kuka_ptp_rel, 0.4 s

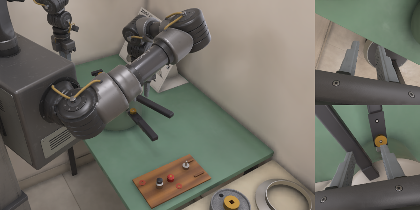R joints 110 15 -112 112 -68 12 115, 466 -109 202, 0 0 -100, -95 33 0, 44. L joints 114 44 -118 125 -72 8 -16, 439 300 198, 0 0 -100, -7 -100 0, 28. Torso joints 751. Base. Camera -327 -790 988, 63 47 -62, 62 -78 3

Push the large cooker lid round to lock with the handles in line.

R: PTP_REL {A1 -4.71, A2 -0.63, A3 -1.92, A4 -1.60, A5 1.25, A6 -4.57, A7 -1.03}
R: GRIP(99.2)
L: PTP_REL {A1 -0.12, A2 -0.21, A3 -0.03, A4 -0.43, A5 0.02, A6 0.11, A7 -0.22}
